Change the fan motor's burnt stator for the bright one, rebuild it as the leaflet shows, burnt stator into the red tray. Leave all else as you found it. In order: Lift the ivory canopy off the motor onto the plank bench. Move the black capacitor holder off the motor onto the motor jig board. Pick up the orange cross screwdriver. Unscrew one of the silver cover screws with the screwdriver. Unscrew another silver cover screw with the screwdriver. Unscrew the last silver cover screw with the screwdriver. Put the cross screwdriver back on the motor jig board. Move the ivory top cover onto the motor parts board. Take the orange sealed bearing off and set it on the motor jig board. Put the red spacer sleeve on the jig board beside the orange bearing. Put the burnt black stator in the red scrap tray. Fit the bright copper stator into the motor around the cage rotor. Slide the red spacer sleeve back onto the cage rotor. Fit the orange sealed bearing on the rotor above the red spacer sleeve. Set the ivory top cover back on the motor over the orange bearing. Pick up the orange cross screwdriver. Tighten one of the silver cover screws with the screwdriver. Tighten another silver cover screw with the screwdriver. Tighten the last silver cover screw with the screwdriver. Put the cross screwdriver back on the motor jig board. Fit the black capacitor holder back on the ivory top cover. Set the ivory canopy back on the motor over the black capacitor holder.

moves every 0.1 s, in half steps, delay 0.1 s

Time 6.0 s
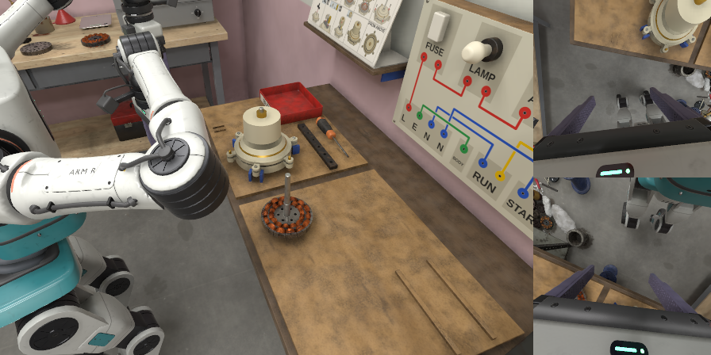C542 R446624390500600500439500579128e476568322 L426607459500600500561500421128e361553494

hold
R502496499500504500500
R504490501500510500500
R509480502500518500500
R513472500500528500500
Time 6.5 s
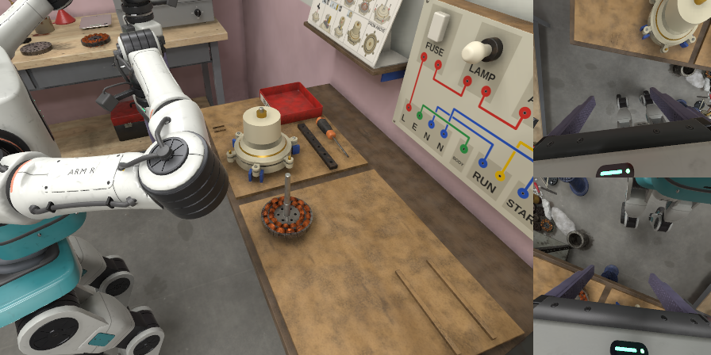C542 R447623390500600500443500582128e476567322 L426607459500600500561500421128e361553494

R516466499500534500500
R519466501500534500460
R521470500500534500460
R523476501500536500460
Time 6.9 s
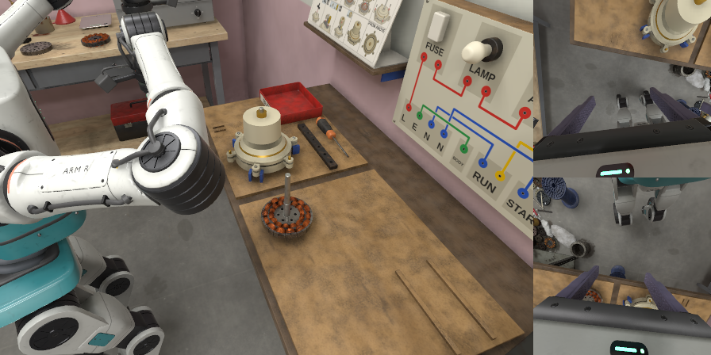C542 R450616390499600500462500593107e475565321 L426607459500600500561500421128e361553494

R525482501500536500464
R529488500500536500500
R534492501500536500500e495492491
R534494501500536500500
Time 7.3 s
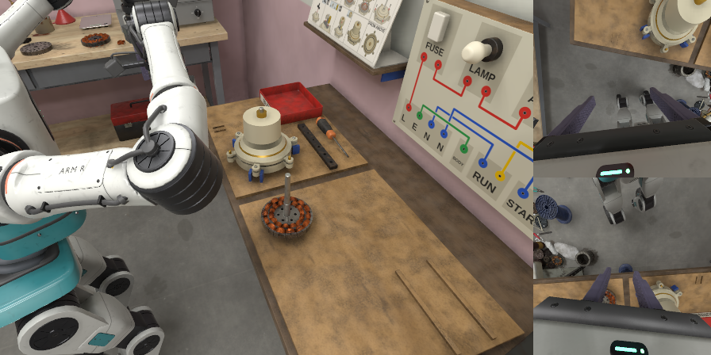C542 R456612390499600500489500599052e474563320 L426607459500600500561500421128e361553494

R532496501500534500500
R534496501499534498500
R534498501499536498500
R534496501500536500500
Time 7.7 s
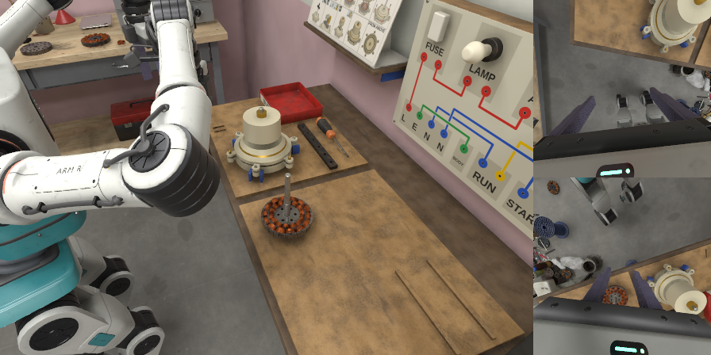C542 R463611390499600500516500599052e474562318 L426607459500600500561500421128e360553494

R534496501500534500500
R534496501500534500500
R532496503500536500500
R532496503499536498500
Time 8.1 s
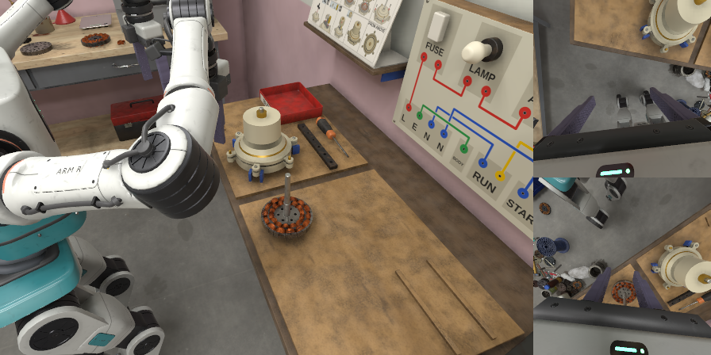C542 R471610390499600500545501589052e474563318 L426607459500600500561500421128e361553494

R534498501499534498500
R534496501502534499500e497492497
R534496501502536499500
R532496501500536500500
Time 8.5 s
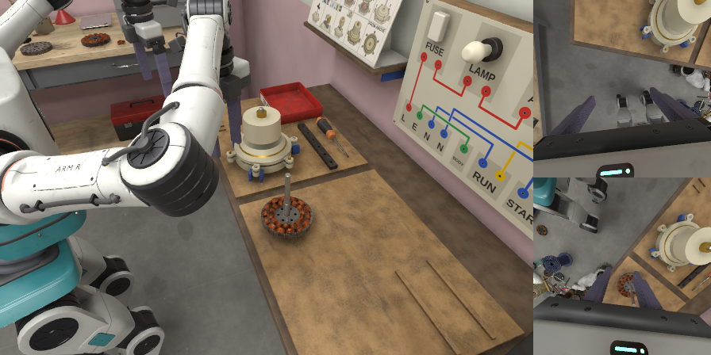C542 R479609390499600500567500574052e474562318 L426607459500600500561500421128e361553494

R525498501500528500500
R519498501499520498500
R510498499499512498500
hold
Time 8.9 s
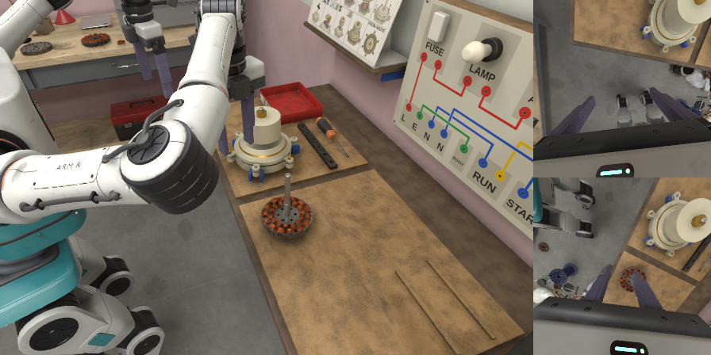C542 R484609390500600500581500559052e474561318 L426607459500600500561500421128e361553494

R500500500
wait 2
L499500498
L502500493498500499500
L504502484493500498500
L507504473491498497500e498498501
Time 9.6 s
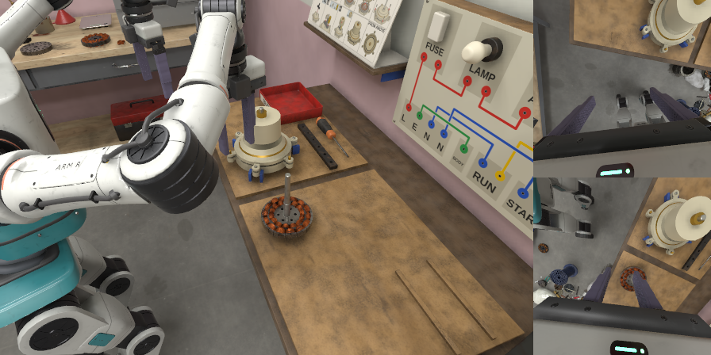C542 R484609390500600500581500559052e474561319 L426607459500600499561499421128e361553494

L508506462486498496500e498496501
L511504451482498495500e498500501
L512502440477496494500e499504502
L513500430473494493500e499504502
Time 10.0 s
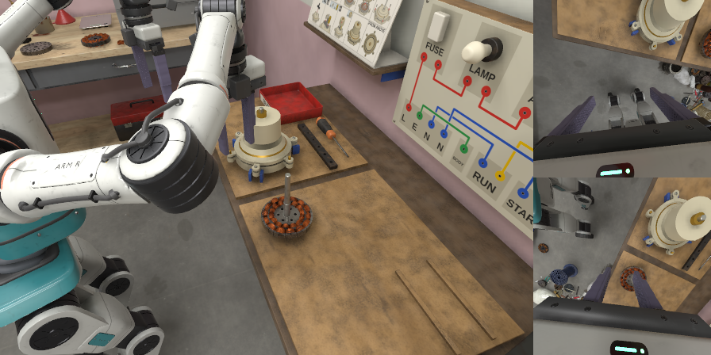C542 R484609390500600500581500559052e474561318 L427609451503599489562489422128e360553494

L512496419469494493500e497504503
L511492411465492494500e497504503
L512484405461488495500e497504503
L512476399457486496500e497506505
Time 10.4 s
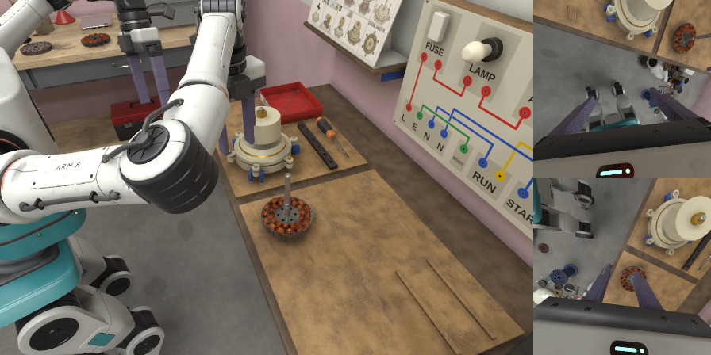C542 R484609390500600500581500559052e474561319 L430608433509594467565470430128e360553495

L511466395453484497500e497506505
L511456395450480500500e497506505
L509446397445478504500e495508506
L513438402443474506500e495508506
